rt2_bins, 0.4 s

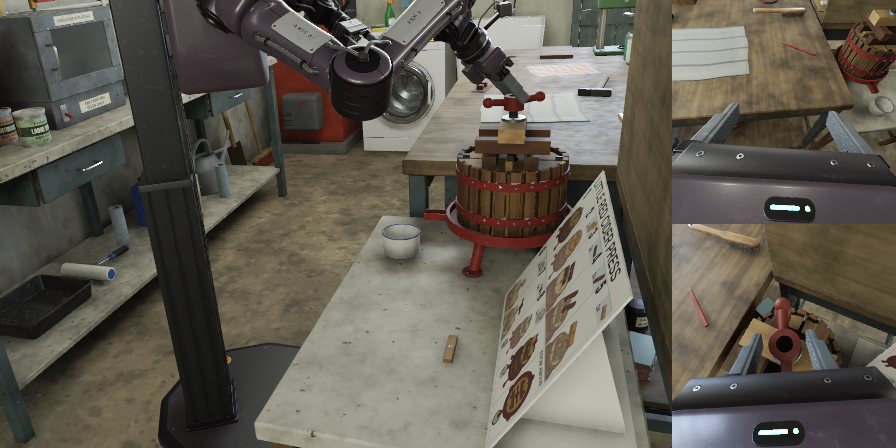R 606 -229 353, 67 0 -74, 0 -100 0, 54. L 483 371 378, 63 -53 -57, -64 -77 0, 110. Base. Camera 26 -1342 624, 16 90 -40, 98 -21 -7

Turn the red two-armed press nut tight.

0 113 148 144 128 143 154 223 128 128 128 128 128 128 0 128 128 128
